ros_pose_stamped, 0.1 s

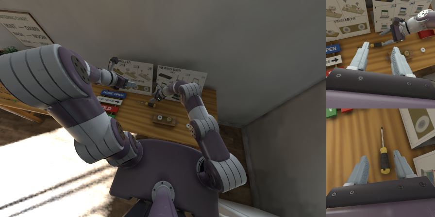R 529 214 138, 5 70 -71, 100 -7 0, 55. L 418 298 409, 61 -27 -74, -41 -91 0, 50. Base. Camera 9 16 874, 51 10 -86, 20 -98 0
right_pose: {position: {x: 0.5291, y: 0.2144, z: 0.1381}, orientation: {x: -0.677, y: -0.630, z: -0.280, w: 0.259}}
right_gripper: {position: 0.0550}
left_pose: {position: {x: 0.4180, y: 0.2979, z: 0.4085}, orientation: {x: 0.913, y: -0.195, z: 0.351, w: 0.073}}
left_gripper: {position: 0.0497}
base: {forward: 0.0000, left: 0.0000, turn_left: 0.000}

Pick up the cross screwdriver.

right_pose: {position: {x: 0.5278, y: 0.2169, z: 0.1199}, orientation: {x: -0.677, y: -0.630, z: -0.279, w: 0.259}}
left_pose: {position: {x: 0.4179, y: 0.2977, z: 0.4086}, orientation: {x: 0.913, y: -0.196, z: 0.352, w: 0.073}}
base: {forward: 0.0000, left: 0.0001, turn_left: 0.000}
